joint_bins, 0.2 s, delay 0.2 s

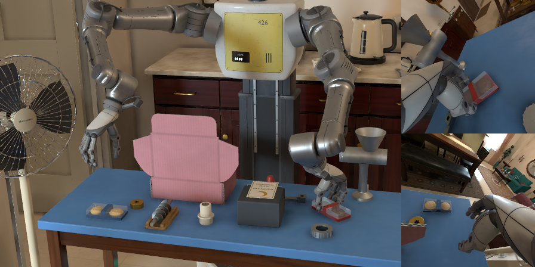R joints 88 61 -101 83 -115 54 -92, 723 -312 126, 1 7 -100, 86 -52 -3, 69, tips 12 9 134, 25 93 136, 7 94 135, -11 94 131. L joints 76 34 -112 25 -69 100 -41, 662 365 25, -11 -13 -99, 78 -62 0, 46, tips 13 -18 134, 25 -80 135, 6 -80 135, -11 -80 131. Torso joints 718. Base. Camera 2389 619 854, -89 -33 -33, -33 94 -4

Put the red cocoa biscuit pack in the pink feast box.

127 127 128 126 129 126 125 169 128 128 128 128 128 128 128 128 128 128 128 128 129 130 128 131 128 128 129 76 127 128 127 128 128 128 128 128 128 128 128 128 128 128 128 128
